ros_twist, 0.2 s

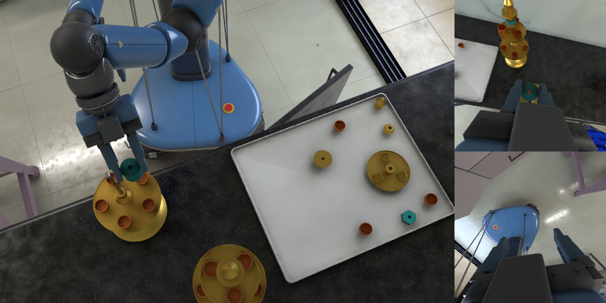R 240 -220 -1, 0 0 -100, 0 -100 0, 94. L 643 -76 339, 61 20 -77, 32 -95 0, 35. Base. Camera 910 74 1062, -37 3 -93, 8 100 0

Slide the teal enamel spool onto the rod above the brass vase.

right_twist: {linear: {x: 0.000, y: 0.000, z: 0.000}, angular: {x: 0.00, y: 0.00, z: 0.00}}
right_gripper: {position: 0.094}
left_twist: {linear: {x: -0.009, y: -0.153, z: 0.017}, angular: {x: 0.00, y: 0.00, z: 0.00}}
left_gripper: {position: 0.026}
cmd_vel: {linear: {x: 0.000, y: 0.000}, angular: {z: 0.00}}
